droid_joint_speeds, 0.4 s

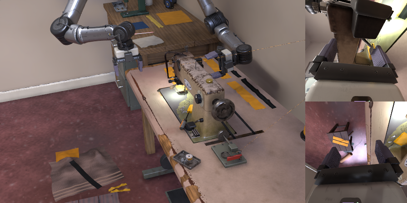R joints 45 36 -56 99 56 -98 50, 506 -202 955, 0 0 -100, 0 100 0, 94. L joints 22 18 -11 66 101 -87 -4, 521 176 903, 0 -98 -18, 0 18 -98, 94. Torso joints 452. Base. Camera 1959 -460 1628, -84 21 -50, 27 96 -7

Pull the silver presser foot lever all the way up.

[0.00, 0.00, 0.00, 0.00, 0.00, 0.00, 0.00, 0.00, -0.02, 0.06, 0.04, 0.32, 0.03, 0.01, 0.29, 0.00, 0.000, 0.000, 0.000, 0.000]
